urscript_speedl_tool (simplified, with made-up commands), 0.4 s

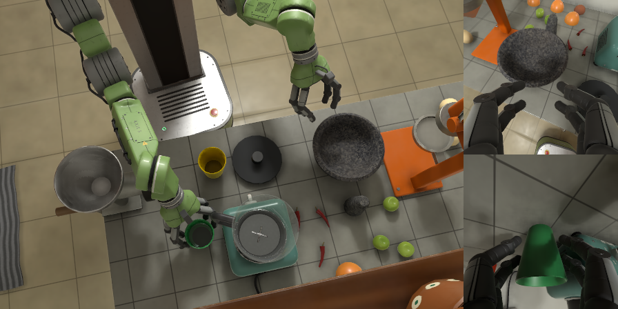R -89 1036 94, 30 87 -39, 80 -1 60, 59, tips 18 -38 147, 18 37 147, -18 40 147, -18 -40 147. L 226 953 398, 33 79 -52, -84 0 -54, 50, tips 18 33 147, 18 -33 147, -18 -33 147, -18 33 146. Camera 2043, 0 96 27, 100 0 0

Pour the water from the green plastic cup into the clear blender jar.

right: speedl(in_tool([-0.005, 0.005, -0.017, 0.01, 0.00, 0.02]), a=5)
right: rq_move(135)
right: set_thumb([0.000, 0.000, 0.000])
right: set_index([0.000, 0.000, 0.000])
right: set_middle([0.000, -0.005, -0.002])
right: set_ring([0.000, 0.003, -0.001])
left: speedl(in_tool([0.000, 0.000, 0.000, 0.00, 0.00, 0.00]), a=5)
left: rq_move(154)
left: set_thumb([0.000, 0.000, 0.000])
left: set_index([0.000, 0.000, 0.000])
left: set_middle([0.000, 0.000, 0.000])
left: set_ring([0.000, 0.000, 0.000])
